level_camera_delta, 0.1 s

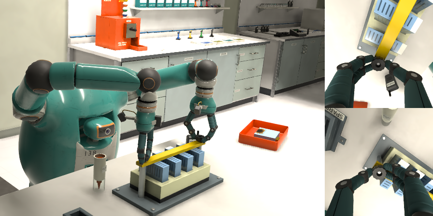R -19 527 1197, 0 100 0, 13 0 99, 22, tips 0 -20 145, 12 18 146, -12 20 146. L 167 527 1397, 0 100 1, -92 0 38, 22, tips 0 20 145, 12 -19 146, -12 -19 146. Base. Camera 676, 2 30 95, 100 -7 0

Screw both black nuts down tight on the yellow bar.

R500498501500555500485t500533482i500475489m500474488 L500499500499555500485t500468483i500524489m500527488 B500500500
